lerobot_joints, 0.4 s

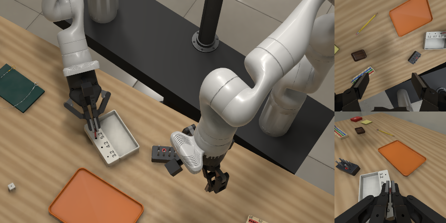R joints 16 30 -5 140 39 -43 -5, 446 -36 96, 45 66 -60, 83 -56 1, 3. L joints -20 12 -30 89 5 77 11, 458 286 278, 6 -4 -100, -38 -92 1, 85. Camera 913 451 1405, -41 -24 -88, -59 80 6
{"right_j1.pos": 16.2, "right_j2.pos": 29.6, "right_j3.pos": -5.0, "right_j4.pos": 140.2, "right_j5.pos": 38.7, "right_j6.pos": -43.3, "right_j7.pos": -5.1, "right_grip.pos": 4, "left_j1.pos": -19.6, "left_j2.pos": 11.9, "left_j3.pos": -30.3, "left_j4.pos": 89.2, "left_j5.pos": 4.6, "left_j6.pos": 76.8, "left_j7.pos": 11.4, "left_grip.pos": 100}

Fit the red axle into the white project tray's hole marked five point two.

{"right_j1.pos": 16.6, "right_j2.pos": 30.1, "right_j3.pos": -4.9, "right_j4.pos": 140.3, "right_j5.pos": 38.0, "right_j6.pos": -43.6, "right_j7.pos": -4.6, "right_grip.pos": 0, "left_j1.pos": -19.6, "left_j2.pos": 11.9, "left_j3.pos": -30.3, "left_j4.pos": 89.2, "left_j5.pos": 4.6, "left_j6.pos": 76.9, "left_j7.pos": 11.4, "left_grip.pos": 100}
